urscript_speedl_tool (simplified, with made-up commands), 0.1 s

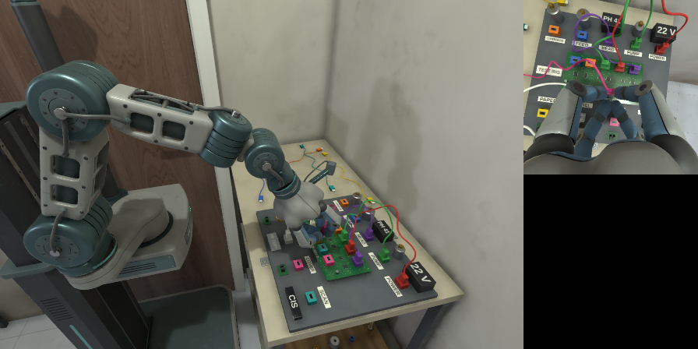R 111 465 446, 46 88 10, -34 28 -90, 12, tips 0 -20 156, 20 0 156, 0 11 151, -10 0 151. Base. Camera 562, -3 56 83, 100 5 0

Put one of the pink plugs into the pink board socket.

speedl(in_tool([0.008, 0.133, 0.049, 0.05, 0.02, 0.41]), a=5)
rq_move(255)
set_thumb([0.000, -0.024, 0.017])
set_index([0.029, 0.000, 0.019])
set_middle([0.000, 0.029, 0.021])
set_ring([-0.028, 0.000, 0.022])
set_base([0.000, 0.000, 0.00])
